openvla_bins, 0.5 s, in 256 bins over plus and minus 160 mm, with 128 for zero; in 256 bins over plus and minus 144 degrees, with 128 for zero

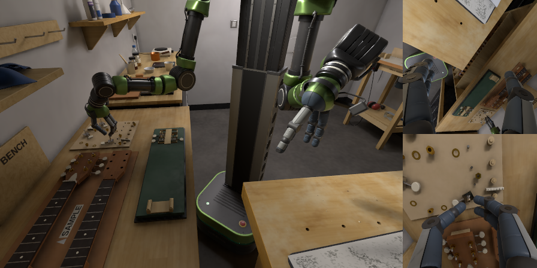R -427 -9 900, 8 78 62, 100 -4 -7, 14, tips 0 -16 146, 12 15 147, -12 14 146. L 231 21 470, -22 89 40, -78 8 -62, 126, tips 0 75 145, 12 -74 147, -12 -74 147. Base. Camera 557, -2 -83 -56

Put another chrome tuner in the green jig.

127 142 135 128 128 128 22 128 130 127 128 127 127 128 128 128 128 128 128 128 128 128 255 128 128 128 128 128 128 128 128 128 128 128 128
